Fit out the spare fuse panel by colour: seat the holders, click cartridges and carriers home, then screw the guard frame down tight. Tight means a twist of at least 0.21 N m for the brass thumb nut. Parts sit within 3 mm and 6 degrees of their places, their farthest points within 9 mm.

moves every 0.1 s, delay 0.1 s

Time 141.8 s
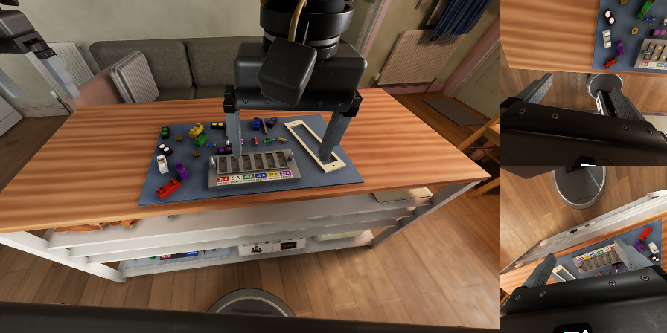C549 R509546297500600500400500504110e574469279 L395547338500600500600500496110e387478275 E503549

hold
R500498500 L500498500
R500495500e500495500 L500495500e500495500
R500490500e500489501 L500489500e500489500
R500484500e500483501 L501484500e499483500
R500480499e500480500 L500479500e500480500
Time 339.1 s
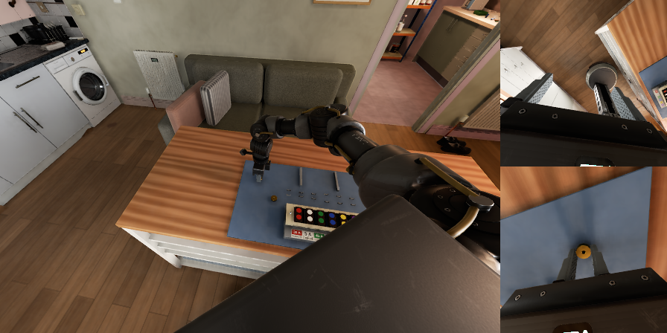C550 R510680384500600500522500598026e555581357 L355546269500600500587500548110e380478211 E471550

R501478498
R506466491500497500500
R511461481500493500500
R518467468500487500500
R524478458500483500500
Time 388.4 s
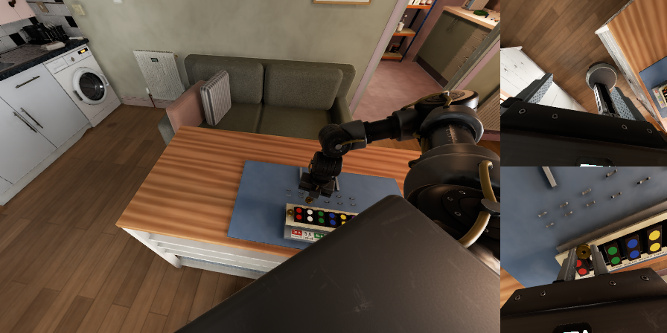C550 R561660341500600500596500472026e617561337 L355546269500600500587500548110e380478211 E471550

R539494483500481500500
R539494483500481500500
R540494483500481499500
R540495483500481500500
R540495483500481500500
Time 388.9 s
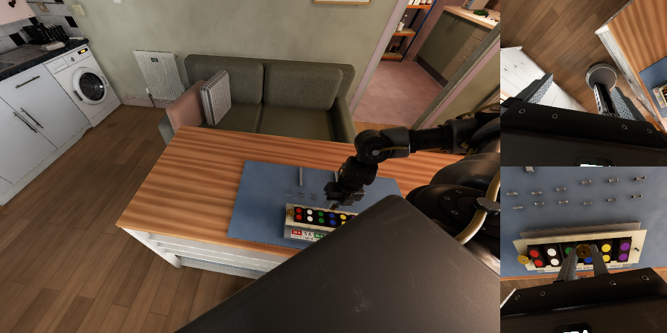C550 R579658333500600500600500501026e631557322 L355546269500600500587500548110e380478211 E471550

R540495483500481500500
R539495483500481500500
R538496484500481500500e519489456
R533503486500485500500e513493465
R526510489500490500500e508498478
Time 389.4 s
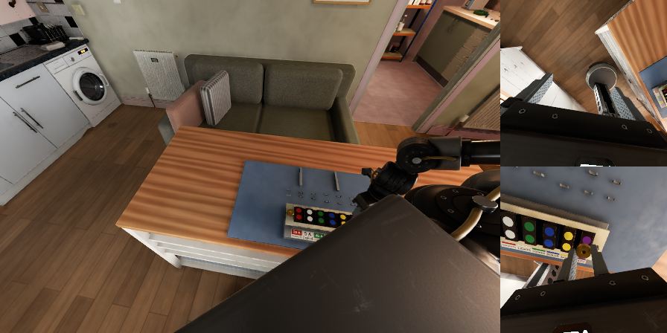C550 R601655324500600500593500537026e644550296 L355546269500600500587500548110e380478211 E471550

R516512493500495499500
R507510498
R502506500
R500502500
hold
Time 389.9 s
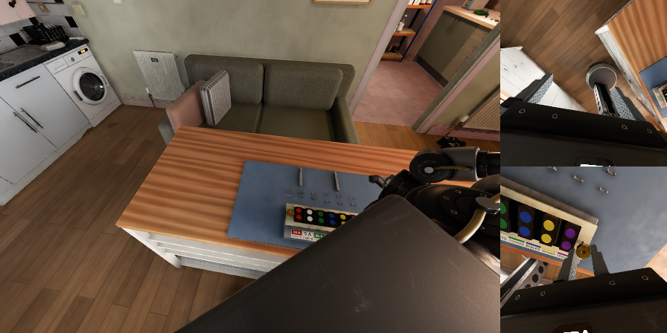C550 R607660322500600500590500543026e644550294 L355546269500600500587500548110e380478211 E471550

hold
hold
hold
hold
R500504500
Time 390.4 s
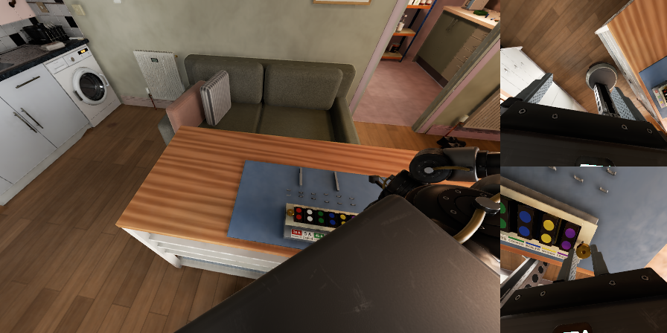C550 R607660322500600500590500543026e644550295 L355546269500600500587500548110e380478211 E471550

R500508499
R500509499500499501500
R500507499
R500505500
R500504500
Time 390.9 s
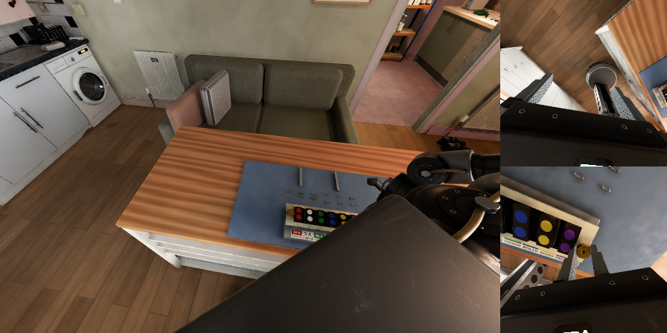C550 R607664321500600500590501544026e644550296 L355546269500600500587500548110e380478211 E471550

R499504500
R499504500
hold
hold
hold
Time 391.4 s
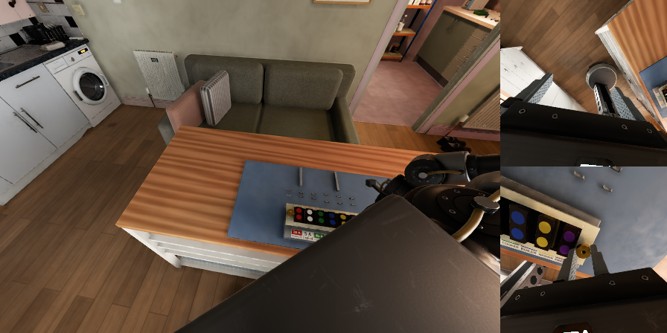C550 R607665322500600500590501544026e643551298 L355546269500600500587500548110e380478211 E471550

R500501500
R500503500
R500505500
R500504500
R500502500
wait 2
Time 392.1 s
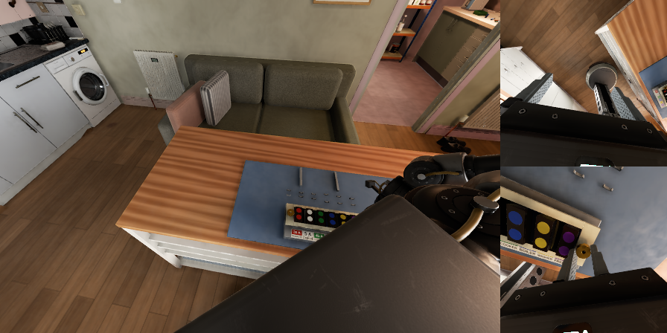C550 R607667322500600500590500544026e643551299 L355546269500600500587500548110e380478211 E471550

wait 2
R500501501500504500500
R500501501500522500500
R500501501500541500500
R500501501500552500500e500502498
R500501501500555500500
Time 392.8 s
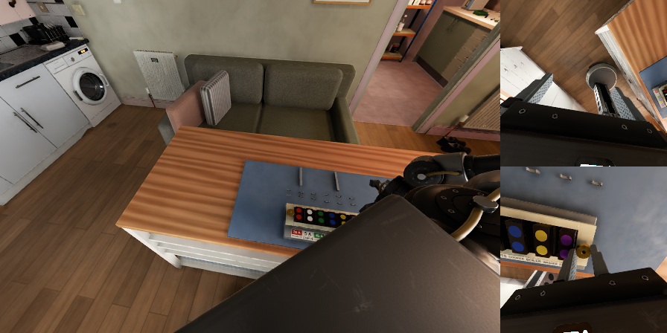C550 R607667322500600500599500517026e643551299 L355546269500600500587500548110e380478211 E471550

R500501501500555500500
R500500501500555500500e499502498
R500500501499555500500
R500500501499555500500
R500500501500554500500e500501499
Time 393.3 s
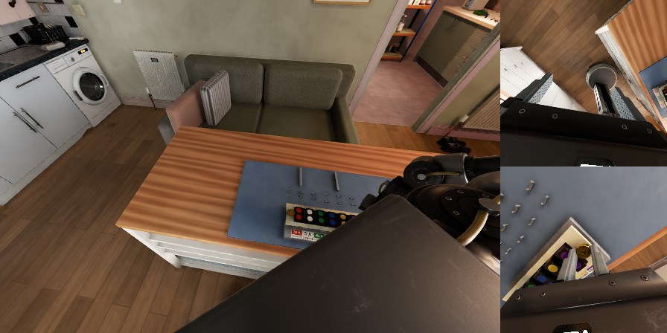C550 R607667322500600500569500428026e643552298 L355546269500600500587500548110e380478211 E471550

R500500501500554500500
R500500501500554500500
R500500500500554500500
R500500500499555500500
R500500500499555500500
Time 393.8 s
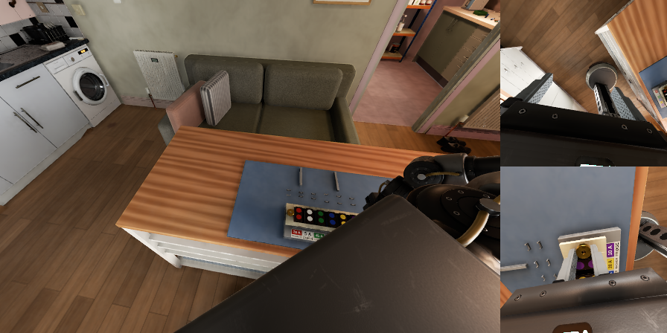C550 R607667322499600500481500402026e643552298 L355546269500600500587500548110e380478211 E471550

R500500500499554500500
R500500500499554500500
R500500500499554500500
R500500500500552500500e501502497
R500500500500540500500
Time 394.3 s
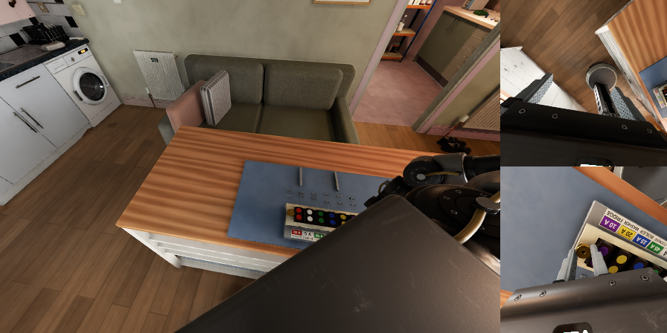C550 R607667322500600500405500468026e643552299 L355546269500600500587500548110e380478211 E471550

R500500500500527500500
R500500500500520500500
R500500500500518500500
R500500500500518500500
R500500500500520500500
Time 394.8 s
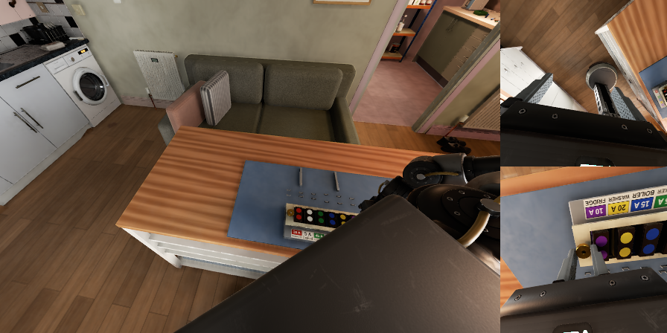C550 R607667322500600500401500510026e643552298 L355546269500600500587500548110e380478211 E471550

R500500500500532500500e501502498
R500500500500542500500
R500500500500531500500
R500500500500513500500
hold
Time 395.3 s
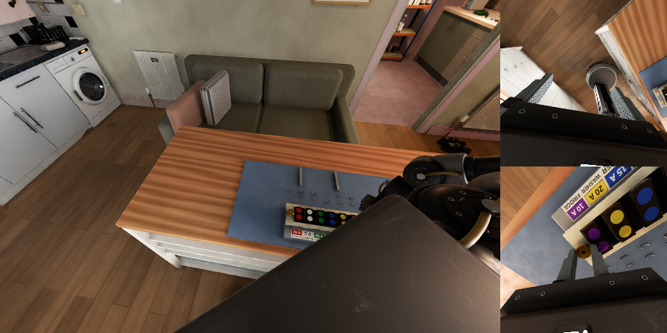C550 R607667322500600500420500560026e643553298 L355546269500600500587500548110e380478211 E471550

hold
R500500500500500500510
R500500500500500500509
hold
hold
hold
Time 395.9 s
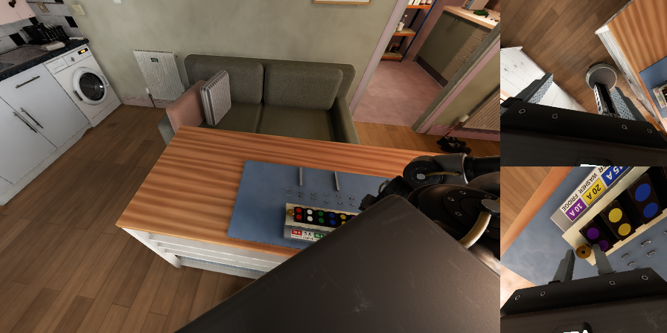C550 R607667322500600500420500561035e643553298 L355546269500600500587500548110e380478211 E471550

R500499500
R500499500500496500500
R500499500500477500500
R500499500500456500500e501500498
R500500500500445500500
R500500500500443500500
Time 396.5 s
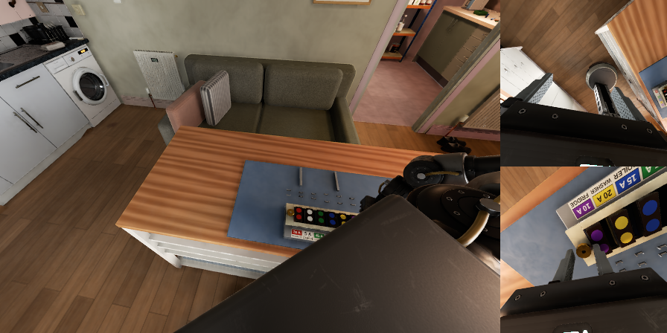C550 R607666322500600500406500533035e643552298 L355546269500600500587500548110e380478211 E471550

R500500499500442500500
R499500500500441500500e500500500
R500500500500442500500
R500500500500442500500
R500500500500442500500
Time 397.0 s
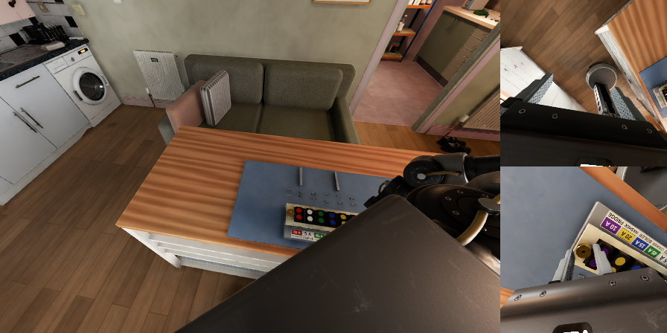C550 R607666322500600500429500429035e643551299 L355546269500600500587500548110e380478211 E471550

R500500500500442500500e501499501
R500500500500443500500
R500500500500442500500
R500500500500442500500e500500499
R500499500500442500500
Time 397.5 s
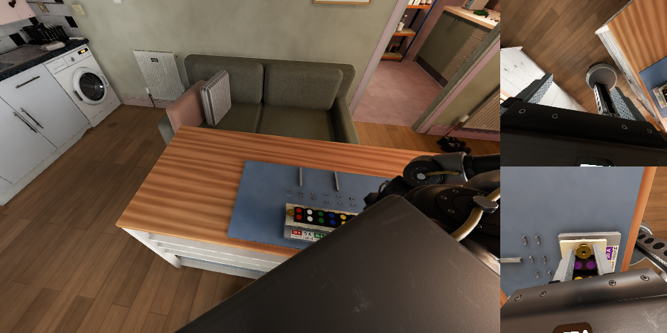C550 R607667322500600500514500401035e643551300 L355546269500600500587500548110e380478211 E471550

R500499500500442500500
R500500500500442500500
R500500500500442501500
R500500500501442501500e501499499
R500500499501443500500
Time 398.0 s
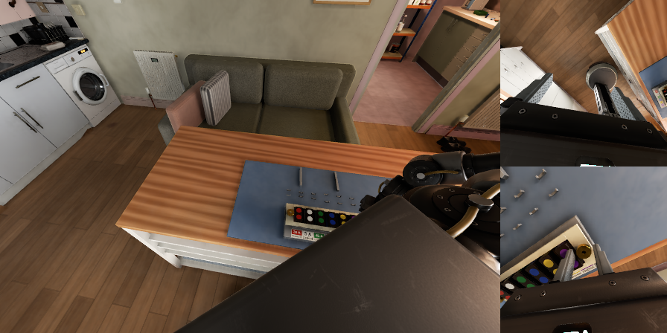C550 R607666322499600499596500471035e643550300 L355546269500600500587500548110e380478211 E471550

R500500500501442500500
R500500500500442500500e500500501
R500500500500442500500
R499500500500442500500
R500500500500442500500
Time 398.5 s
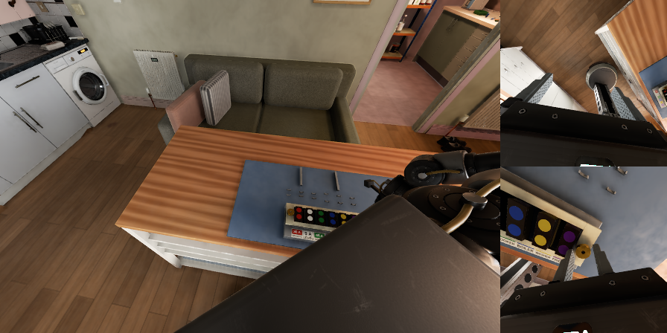C550 R607666322500600500581500559035e642549300 L355545269500600500587500548110e381477211 E471550

R500500500500442500500e501500500
R500499500500442500500
R500499500500442500500
R500500499500446500500
R500500500500465500500
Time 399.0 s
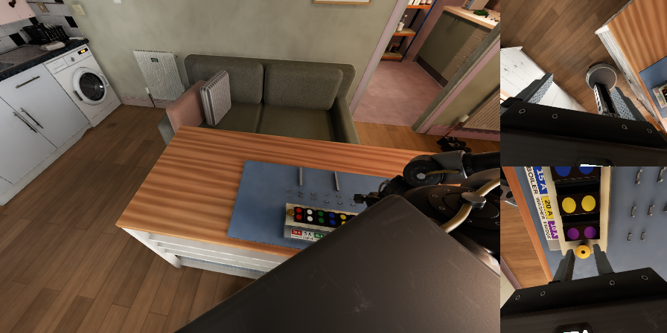C550 R607666322500600500481500598035e642549302 L355546269500600500587500548110e380478211 E471550

hold
hold
hold
R500500500500500501465
hold
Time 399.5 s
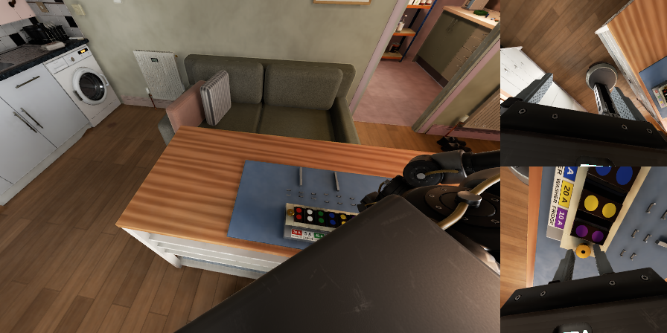C550 R607666322500600500461500592035e642549302 L355546269500600500587500548110e380478211 E471550

R500500499500500500500
hold
hold
hold
R500500500500512500500e502503498
R500500500500534500500
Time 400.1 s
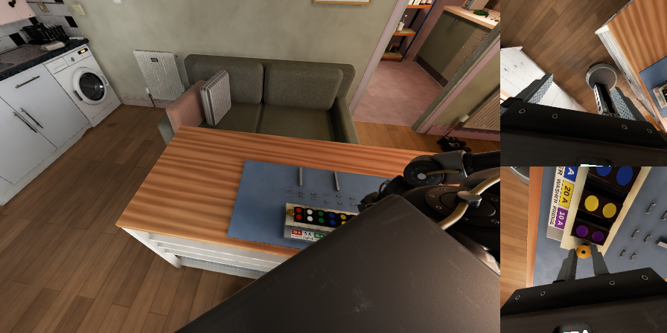C550 R607666322500600500461500592026e642549301 L355546269500600500587500548110e380478211 E471550

R500500500500551500500
R500500500500557500500
R500500500500558500500e501501499
R500500500500558500500
R500500500500550500500
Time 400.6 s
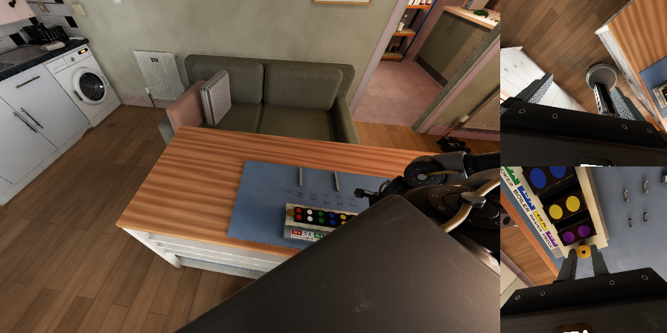C550 R607667322499600500540500592026e642550301 L355546269500600500587500548110e380478211 E471550

R500500500499535500500e500501500
R500500500499523500500
R500500500500520500500
R500500500500520500500
R500500500500519500500
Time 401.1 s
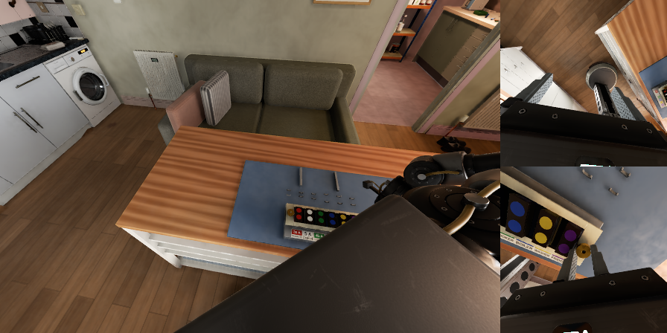C550 R607667322500600500586500551026e643550300 L355546269500600500587500548110e380478211 E471550

R500500500500527500500e502502499
R500500500500542500500
R500500500500553500500
R500499500500557500500e501501498
R500499500499558500500
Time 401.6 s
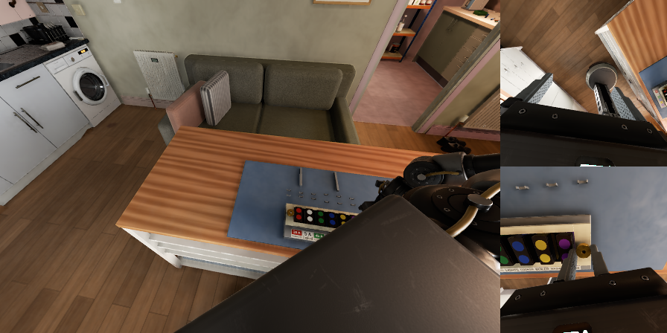C550 R607667322500600500600500492026e643550300 L355546269500600500587500548110e380478211 E471550

R500499500500558500500
R500499500500558500500e501501498
R500499500500558500500
R500499500500558500500
R500499500500558500500e502501498
